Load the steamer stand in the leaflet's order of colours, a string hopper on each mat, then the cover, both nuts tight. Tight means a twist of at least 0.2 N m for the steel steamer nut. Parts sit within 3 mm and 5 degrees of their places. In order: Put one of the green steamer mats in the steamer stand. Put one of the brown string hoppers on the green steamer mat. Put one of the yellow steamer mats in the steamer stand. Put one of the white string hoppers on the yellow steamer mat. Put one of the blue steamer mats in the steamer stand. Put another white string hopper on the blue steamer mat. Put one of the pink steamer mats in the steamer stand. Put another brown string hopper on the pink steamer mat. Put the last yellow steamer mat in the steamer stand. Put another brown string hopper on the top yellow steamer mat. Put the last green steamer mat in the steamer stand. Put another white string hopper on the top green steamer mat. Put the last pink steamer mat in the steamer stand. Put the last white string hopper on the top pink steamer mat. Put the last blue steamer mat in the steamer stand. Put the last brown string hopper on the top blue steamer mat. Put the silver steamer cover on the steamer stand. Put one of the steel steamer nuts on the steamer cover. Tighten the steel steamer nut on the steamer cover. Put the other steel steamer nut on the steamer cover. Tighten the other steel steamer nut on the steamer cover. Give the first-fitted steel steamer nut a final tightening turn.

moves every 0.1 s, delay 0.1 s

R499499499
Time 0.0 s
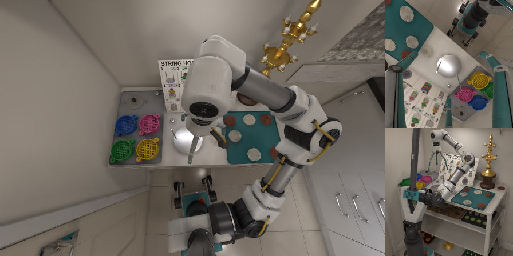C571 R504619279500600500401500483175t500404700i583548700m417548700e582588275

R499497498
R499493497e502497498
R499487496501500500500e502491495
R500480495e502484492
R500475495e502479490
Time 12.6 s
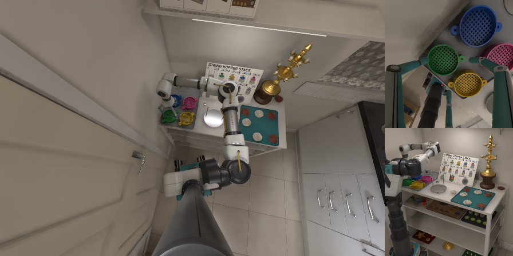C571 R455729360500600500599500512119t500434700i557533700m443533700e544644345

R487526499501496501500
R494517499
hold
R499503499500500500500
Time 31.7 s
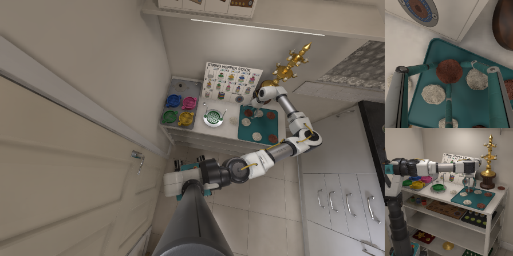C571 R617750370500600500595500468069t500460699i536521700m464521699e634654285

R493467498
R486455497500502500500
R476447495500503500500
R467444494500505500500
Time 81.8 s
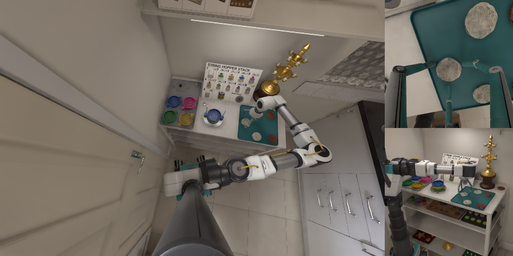C571 R609748349500600500558500419082t500453700i540524699m459524699e638654267

R499505499
R499505499
R499504499
hold
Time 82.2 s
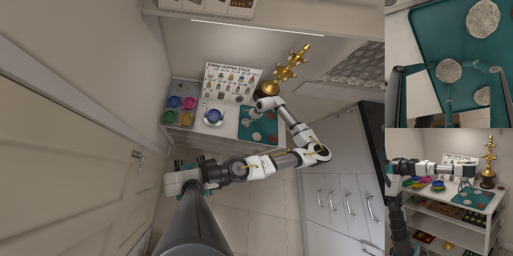C571 R609750349500600500558500419082t500453700i540524699m459524699e638654268

hold
hold
R499499499t500505500i496497500m504497500
hold
Rt500505500i496497500m504497500
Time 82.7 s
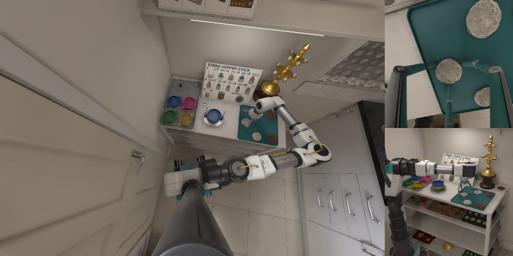C571 R609751349500600500558500419076t500456700i538522699m461523699e638654268

Rt500504500i496498500m504498500
Rt500502500i498499500m502499500
Rt500506499i493496499m507496499
Rt500507499i491494499m509495499
Rt500508499i490494499m510494499
Rm509495499
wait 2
R499492499
R498482499
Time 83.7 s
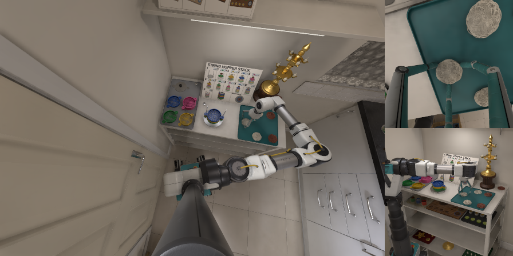C571 R609751349500600500558500419069t500460699i535521699m464521699e638654268

R496466499e500501494
R492453500e500501494
R488443500500499500500e499500497
R483436501e499498503
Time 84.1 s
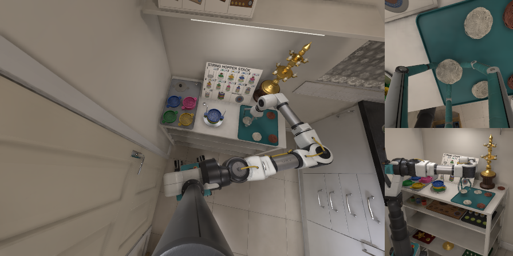C571 R608740349500600500558500419069t500460699i535521699m464521699e639653266

R479433501499498500500
R477433502499498500500
R473435502499497500500
R467438503500497500500
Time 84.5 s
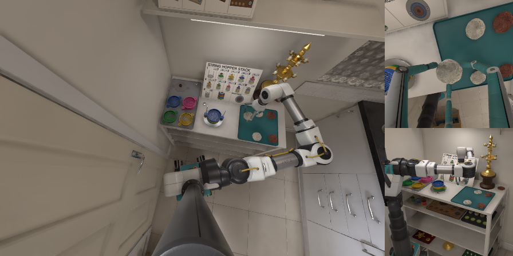C571 R602719350500600500560500420069t500460699i535521699m464521699e638653268

R457445504500496500500
R449454505500496500500e489488536
R441466506499495500500
R435476507499494500500
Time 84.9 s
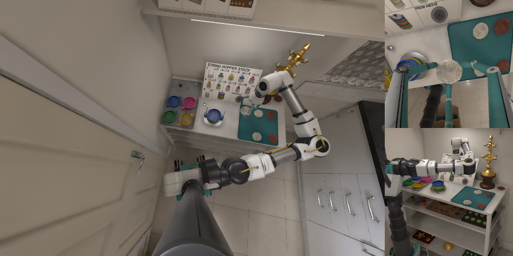C571 R588702352500600501563500422069t500460699i535521699m464521699e636650278

R432486508500494500500i491493498e480485544
R430493508500494500500e478485545
R430496508500494500500e475484545
R430498507500494500500
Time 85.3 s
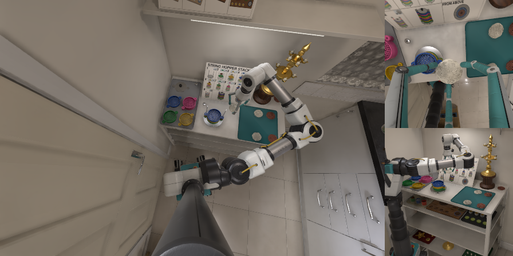C571 R567698355500600500568500427069t500460699i535520699m464521699e630645293

R434500507500494501500
R440503506500495501500
R455508504
R470511502500498501500
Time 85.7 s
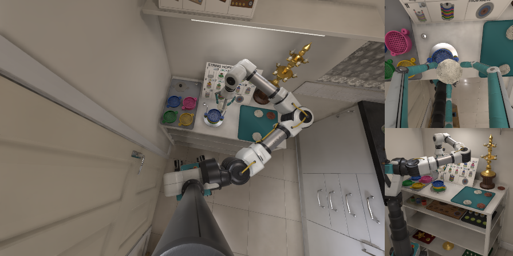C571 R547698357500600500573499431069t500460699i535520699m464521699e620641308

R485509501
R494505499
hold
hold
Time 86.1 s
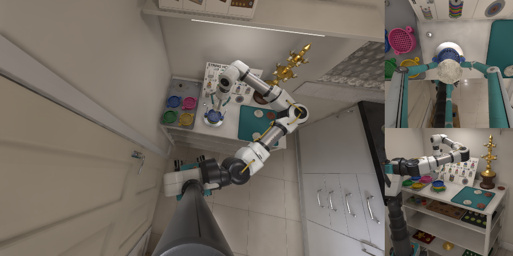C571 R542701358500600499574500432069t500460699i535520699m464521699e617641313

hold
R499505499
R498513499
R499526499
R499537499
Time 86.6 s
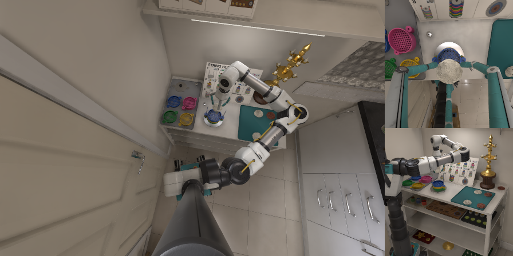C571 R541703358499600500574500432069t500460699i535520699m464521699e617642313

R499545499e505513498
R499549499
R499549499
R499546498
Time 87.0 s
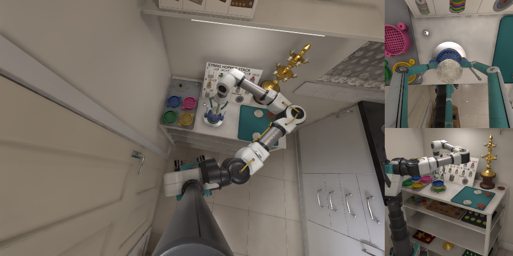C571 R541717358500600499574500432069t500460699i535520699m464521699e617646313

R499537498501500500500
R499528498
R499519499
R499514499
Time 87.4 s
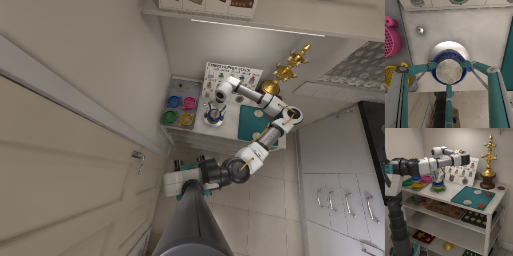C571 R541730358500600500574500432069t500460699i535520699m464521699e617651313

hold
R499504499t500505499i493496499m506496499
Rt500502500i498498500m502499500
Rt500499500i501500500m499500500
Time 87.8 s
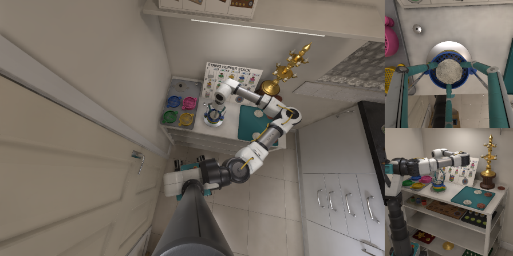C571 R541734358500600500574500432069t500460699i536520699m464521699e617652313

Rt500499500i501501500m499501500
Rt500498500i501501500m498501500
Rt500498500i502501500m498501500
hold
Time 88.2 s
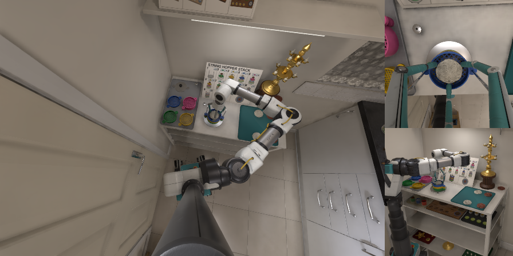C571 R541734358500600500574500432074t500457699i537522699m462522699e617652313

Rt500498500
Rt500499500
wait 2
R500491499
R500482499
R499470499
